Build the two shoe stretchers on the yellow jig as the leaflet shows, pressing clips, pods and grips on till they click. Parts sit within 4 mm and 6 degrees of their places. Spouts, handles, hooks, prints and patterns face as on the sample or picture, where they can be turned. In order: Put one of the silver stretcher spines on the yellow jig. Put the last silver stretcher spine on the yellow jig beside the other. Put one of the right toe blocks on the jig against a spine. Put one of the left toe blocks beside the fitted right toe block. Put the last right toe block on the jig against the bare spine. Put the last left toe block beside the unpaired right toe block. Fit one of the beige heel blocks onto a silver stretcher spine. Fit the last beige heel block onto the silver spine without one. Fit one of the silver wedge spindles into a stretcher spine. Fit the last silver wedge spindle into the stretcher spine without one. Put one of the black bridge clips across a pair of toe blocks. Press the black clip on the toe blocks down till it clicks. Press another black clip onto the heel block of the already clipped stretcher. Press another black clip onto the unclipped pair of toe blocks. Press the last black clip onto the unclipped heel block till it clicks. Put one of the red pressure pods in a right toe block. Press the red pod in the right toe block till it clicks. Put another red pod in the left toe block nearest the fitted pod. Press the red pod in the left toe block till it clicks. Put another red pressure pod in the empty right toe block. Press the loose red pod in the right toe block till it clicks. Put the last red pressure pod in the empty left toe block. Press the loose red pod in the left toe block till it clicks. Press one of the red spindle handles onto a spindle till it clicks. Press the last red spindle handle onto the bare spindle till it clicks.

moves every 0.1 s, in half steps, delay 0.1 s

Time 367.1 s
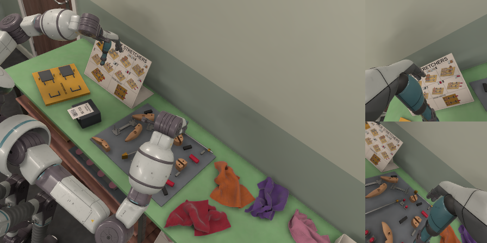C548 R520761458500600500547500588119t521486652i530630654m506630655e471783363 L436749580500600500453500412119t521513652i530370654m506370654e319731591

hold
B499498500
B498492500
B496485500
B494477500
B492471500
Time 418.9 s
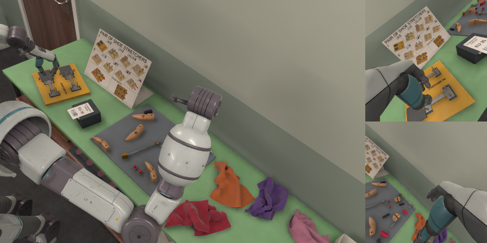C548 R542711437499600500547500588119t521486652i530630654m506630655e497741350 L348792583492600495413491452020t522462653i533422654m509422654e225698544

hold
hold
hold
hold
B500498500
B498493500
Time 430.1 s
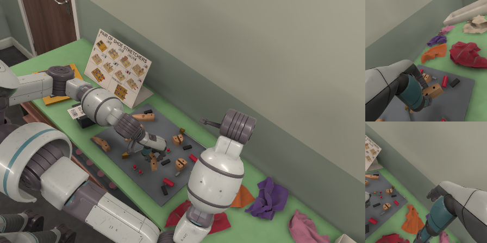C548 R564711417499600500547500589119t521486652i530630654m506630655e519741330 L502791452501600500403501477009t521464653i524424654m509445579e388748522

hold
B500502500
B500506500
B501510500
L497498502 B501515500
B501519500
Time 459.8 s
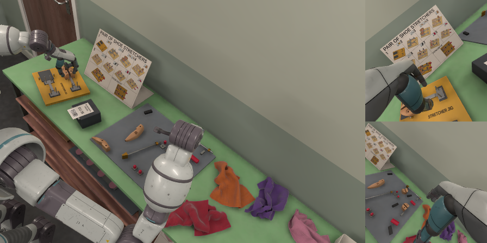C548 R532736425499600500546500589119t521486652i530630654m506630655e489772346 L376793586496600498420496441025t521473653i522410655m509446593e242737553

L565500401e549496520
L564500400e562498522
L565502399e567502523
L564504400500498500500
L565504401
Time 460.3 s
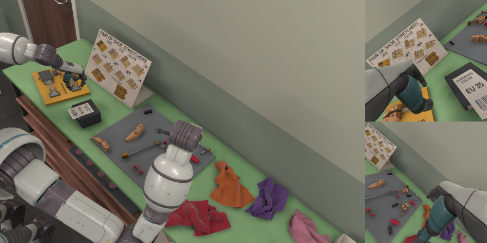C548 R532735425500600500546500589119t521486652i530630654m506630655e489772346 L390793563498600499420497440025t521473653i522410655m509446593e256737558

L565504401501500497500
L566504400
L564504400e599502514
L564504400e610498509
L565506401500498500500
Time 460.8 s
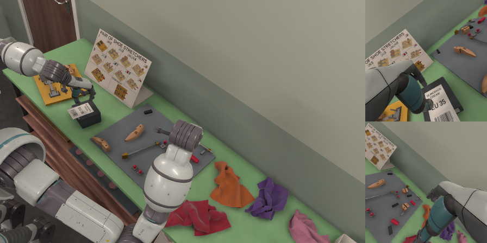C548 R532735426500600500546500589119t521486652i530630654m506630655e489772346 L408794535499600499420499440025t521473653i522410655m509446593e279739563

L565508399
L564508400501500497500
L564510400
L563512402
L561518406
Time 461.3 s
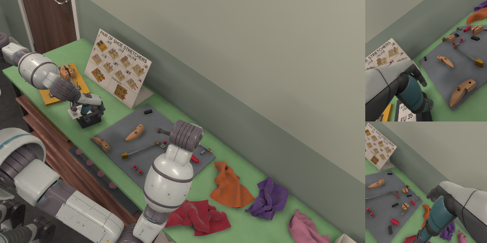C548 R532736426500600500546500589119t521486652i530630654m506630655e489772346 L424796510500600500421500439025t521473653i522410655m509446593e309741562

L554524415502500499500
L543534435
L527542456
L511542479499500498500
L503536494
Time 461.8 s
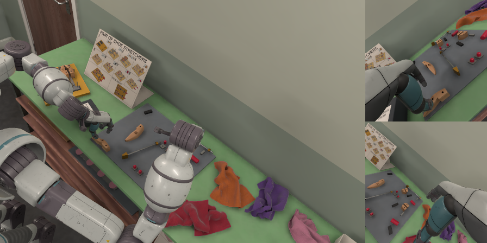C548 R532736425499600500546500589119t521486652i530630654m506630655e489772346 L437803490500600501421500439025t521473653i522410655m509446593e332746556

L501520502
L501508502
L500500500
hold
hold
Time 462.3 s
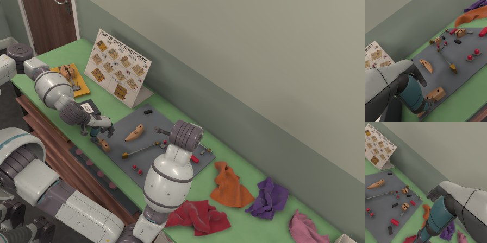C548 R532736425499600500546500589119t521486652i530630654m506630655e489772346 L437808490501600500421501439025t521473653i522410655m509446593e332749555

L498508501
L498520501502498499500
L500528500
L500530500
L500528500
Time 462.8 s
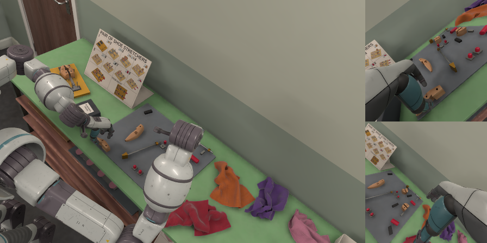C548 R532736425499600500546500589119t521486652i530630654m506630655e489772346 L437811490501600501421501439025t521473653i522410655m509446593e333751555

L499524498t500498500i500501500
L500516500
L500510500t501491499i501508499m500500498
L500506500t500499500i500502500m499500500
Lt500494499i500505499m500500499
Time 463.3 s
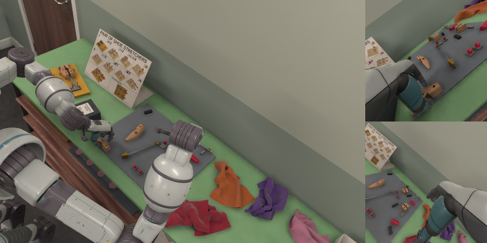C548 R532736425499600500546500589119t521486652i530630654m506630655e489772346 L437816490501600501421502439021t521471653i522412654m509446593e332754555

Lt500503500i500498500m500500501
Lt500500501i500499500
Lt500498501i500501501
Lt500496500
Lt500494500
Lt500494500i501505500
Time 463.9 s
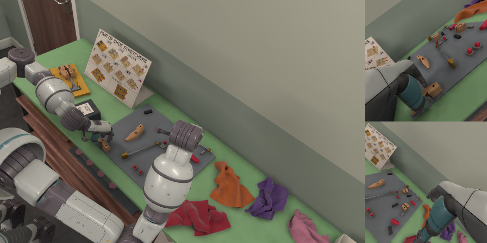C548 R532736425499600500546500589119t521486652i530630654m506630655e489772346 L437816490501600501421502439016t522467654i523415655m509446593e332754554

Li501505500
Lt500495500i501505500
Lt500496499i500504499
Lt501488496i501511497m500500497
Lt502481493i502518494m500501496
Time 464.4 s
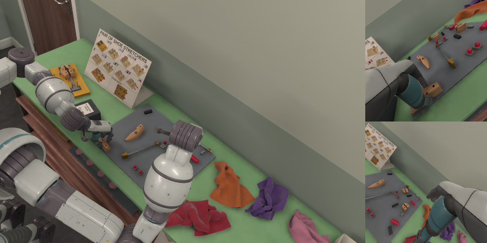C548 R532736425499600500546500589119t521486652i530630654m506630655e489772346 L437816490501600501421502439009t521462654i524419655m509446593e332754554

Lt502479493i503520494
L500494500i503521494m500500496
L500488500m500500496
L500480500t503480494m500500496
L500472500m500500496
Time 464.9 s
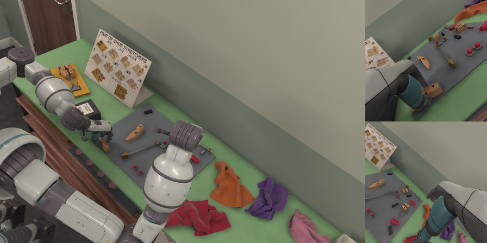C548 R532736426499600500546500589119t521486652i530630654m506630655e489772346 L437815490501600501421502439006t520460653i523420655m509446587e332753555

L500462500
L500454500t504480494m500500496
L500440500
L501428502m500499497
L501426502
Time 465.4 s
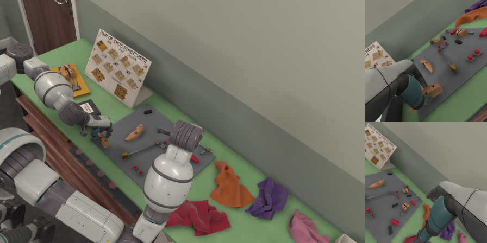C548 R532736426499600500546500589119t521486652i530630654m506630655e489772346 L437805490501600501421502439006t521460653i523420655m509446581e333747555

L500436500
L500454500m500499498
L500470500
L500486500
hold
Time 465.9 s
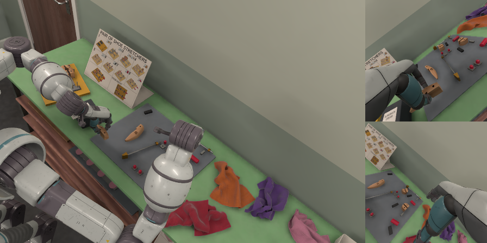C548 R532736425499600500546500589119t521486652i530630654m506630655e489772346 L437791490501600501421502439007t521460653i523420655m509445579e333739556

hold
hold
B500502500
B502507500
B504514500
B506522500
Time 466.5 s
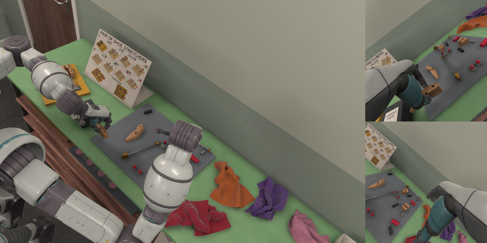C548 R531736426499600500546500589119t521486652i530630654m506630655e488772347 L436791490501600501421501439007t521460653i523420655m509444578e332738556

B508529500
B509533500
B510535500
B510535500
B509533500
